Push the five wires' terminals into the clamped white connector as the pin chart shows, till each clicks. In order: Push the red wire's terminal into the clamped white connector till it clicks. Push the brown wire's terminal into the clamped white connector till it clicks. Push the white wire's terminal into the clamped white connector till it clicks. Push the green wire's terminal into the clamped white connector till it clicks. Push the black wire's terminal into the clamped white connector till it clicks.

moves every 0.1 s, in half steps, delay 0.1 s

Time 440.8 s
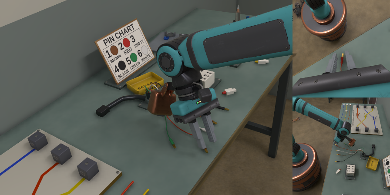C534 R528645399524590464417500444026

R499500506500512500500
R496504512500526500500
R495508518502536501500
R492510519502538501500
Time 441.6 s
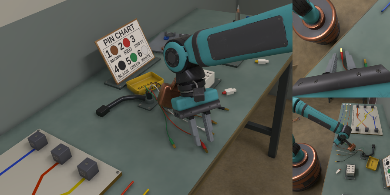C534 R526647404513590459405500470026

R500518500
R501512498
R501506498500500500500
hold
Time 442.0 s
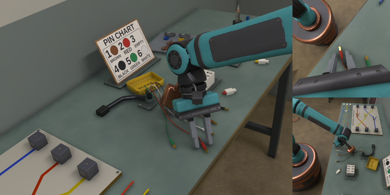C534 R526651405510591459403500476026

R501500498500500500474
hold
hold
hold
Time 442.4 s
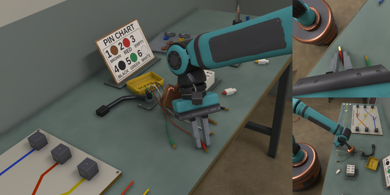C534 R526651405510591459403500476008

hold
hold
R502484501506498501500
R502464505512494502500
R503442515522488505500
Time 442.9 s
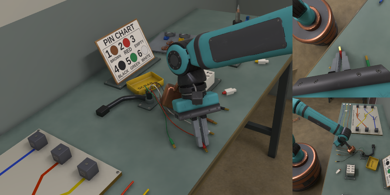C534 R526650405510591460403500475006

R504430527529484509500
R507426547536482513500
R510428562540480515500
R514434580540480515500
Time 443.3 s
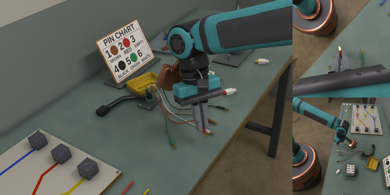C534 R526639411508597477406500467006

R515440590542478516500
R517450600541478517500
R517454604540478519500
R517462609539480521500
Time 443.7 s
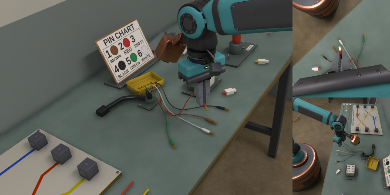C534 R529629426500600501411500455006

R516470611539480521500
R517476609540480524500
R514482605539478525500
R514486601539478525500
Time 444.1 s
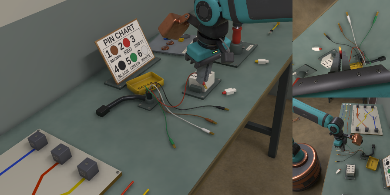C534 R531624445485596522417500444006

R511490597536478526500
R509496589535480528500
R507500583534478530500
R507504572534478530500
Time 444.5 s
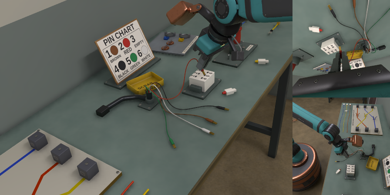C534 R532623461467586538425500434006

R506506565533478531500
R504508552530480532500
R504510543529482531500
R503510533525482529500
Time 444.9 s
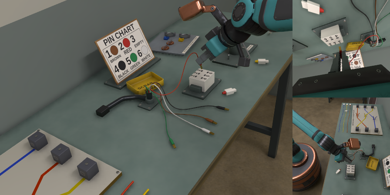C534 R533624472447571547434500425006

R502512526525482529500
R501512519522484527500
R502510513520484527500
R501506507515488522500
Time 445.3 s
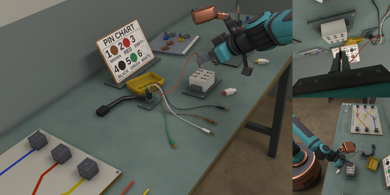C534 R533627477431554549442500418006

R501506503514490517500
R499506502509494512500
R500506500507496508500
R500506500
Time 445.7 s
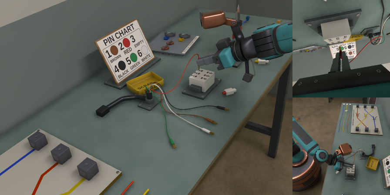C534 R533628478424543549447501415006

hold
R499500497
R499498497
hold
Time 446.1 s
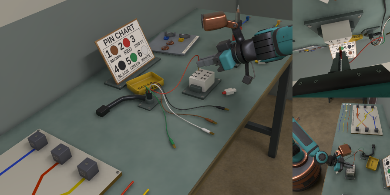C534 R533629478423542549447501415006

hold
hold
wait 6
R500496496500506500500
R500496496500512500500
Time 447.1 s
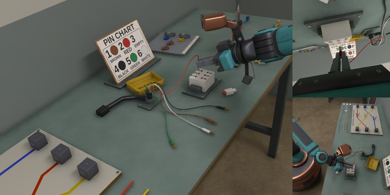C534 R533630478423542549447501415006

R500496496500522500500
R501498498500530500500
R501498498500536500500
R502498496501536498500
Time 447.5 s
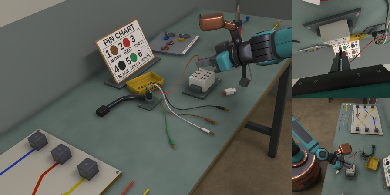C534 R533629478430542558436501423006

R502498496501532498500
R502498496501526498500
R501500498500518500500
R500500496500510500500
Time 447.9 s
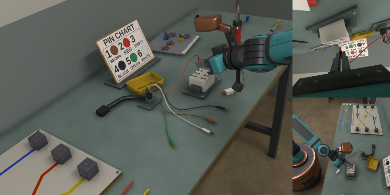C534 R533630478442542570423501436006

R502498496500506500500
hold
R501496498
hold
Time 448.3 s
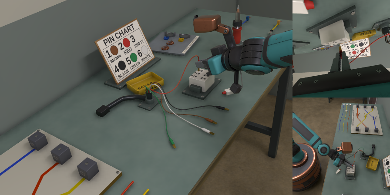C534 R533630478445542572421501439006

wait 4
R501500498
R501506498
R501508498
R501510498
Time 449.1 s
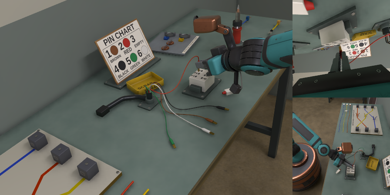C534 R533631478445542572421501439006

R501508498
R501510498
R501510498
R501510498
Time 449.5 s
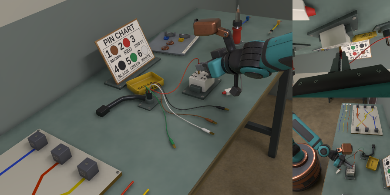C534 R533633478445542572421501439006

R499506497
hold
hold
hold
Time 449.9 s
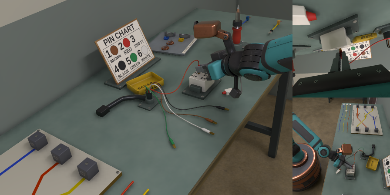C534 R533634478445542572421501439006

R501504498
R501510498
R501516498
R501520498
R501520498
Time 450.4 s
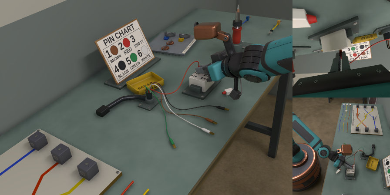C534 R533635478445542572421501438006

R501520498
hold
hold
hold
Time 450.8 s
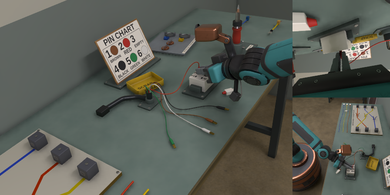C534 R533636478444539573421501438006

hold
R501510498
R501504498
R501500498
R501496498
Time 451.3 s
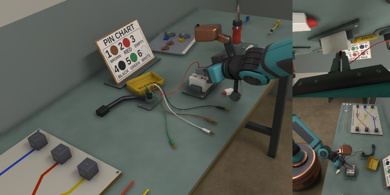C534 R533636478444540572421501438006

hold
hold
hold
R501496498500500500510
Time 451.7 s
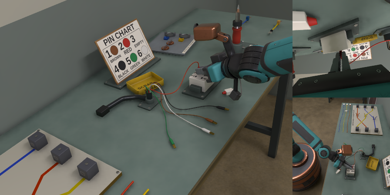C534 R533636478445542572421501438006

R501496498500500500504
hold
hold
hold
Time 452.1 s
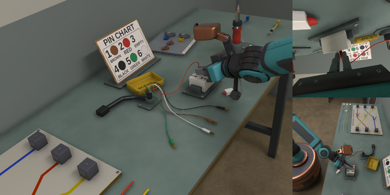C534 R533636478445542572421501439010

hold
R505494491498500499500
R508492486497498496500
R510490481494496494500
R512490482490496493500
R511490483489496492500
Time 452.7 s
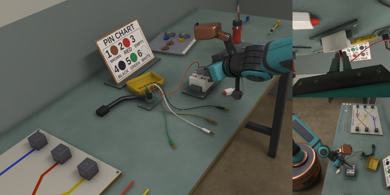C534 R534635477445544571422501438010

R510490485487496491516
R509490484487496491500
R509490482488496489500
R510490481486498488500
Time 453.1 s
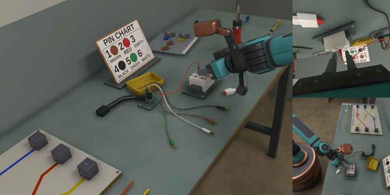C534 R536634474445552566424501436026

R512488477485498485500
R511486474482500483500
R511486467476500481500
R511484458472502476500
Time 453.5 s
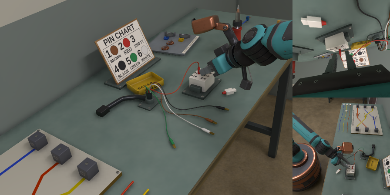C534 R537632471449562560425501434026

R511484449467504473500
R509484441464508469500
R505486437462510468500
R502488433462512468500
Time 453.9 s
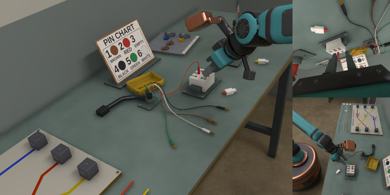C534 R539630463460578548424500436026

R497494430461512470500
R493498428461512472500
R489504428461512472500
R486508429458512473500
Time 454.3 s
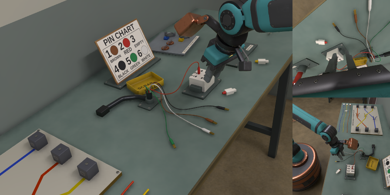C534 R539629452478593531419501441026

R486514433458510473500
R485520435457510475500
R487524441457510475500
R485528447456508476500
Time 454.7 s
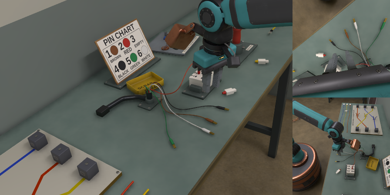C534 R537631441496600509415501447026

R487530457456508476500
R488534464456506476500
R490532472459506478500
R494530481462504482500
